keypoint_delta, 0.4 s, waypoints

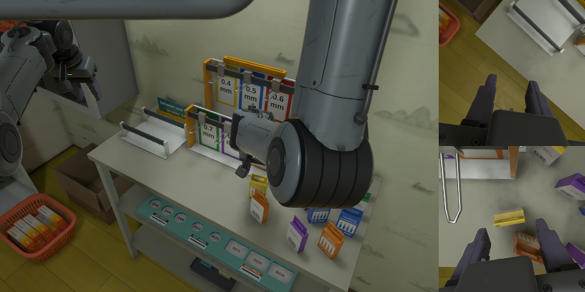R 111 611 606, 14 96 25, 93 -4 -36, 62. L -366 431 729, 1 94 34, 100 0 -2, 40. Base. Camera 753, -1 65 76, 100 1 0

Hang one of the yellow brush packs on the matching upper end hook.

R502547505493498502493504501 L500500500 B500500500
